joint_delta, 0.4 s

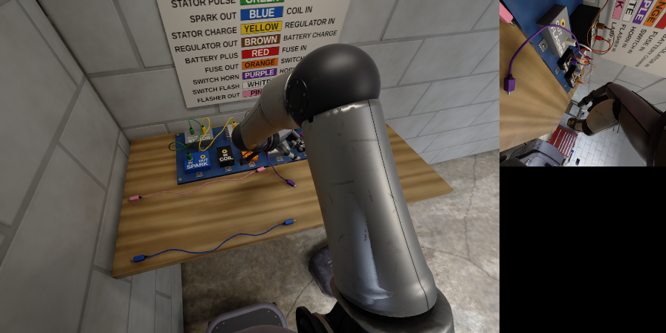R joints 133 -1 10 99 100 69 -104, 494 -264 156, -41 -68 -60, 86 -52 0, 14, tips 13 20 104, 13 58 106, 5 37 62, -8 34 56. Torso joints 800. Base. Head -14 52. Camera 124 -20 616, 60 -15 -78, -25 -97 0

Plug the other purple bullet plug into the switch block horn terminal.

R379538510379605518634500t500500500i499500500m500499499r500500500 B500500500
